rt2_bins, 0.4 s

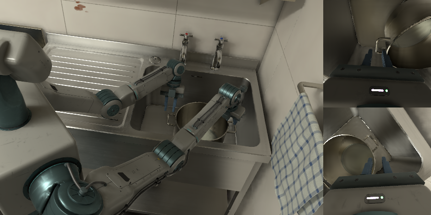R 856 -89 301, 39 -1 -92, 17 -98 8, 28. L 717 172 233, -26 -24 -93, 72 -69 -2, 28. Camera 22 -548 1197, 48 54 -69, 79 -61 7

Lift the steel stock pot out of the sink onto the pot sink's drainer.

0 128 128 128 128 128 128 190 123 125 113 128 128 130 190
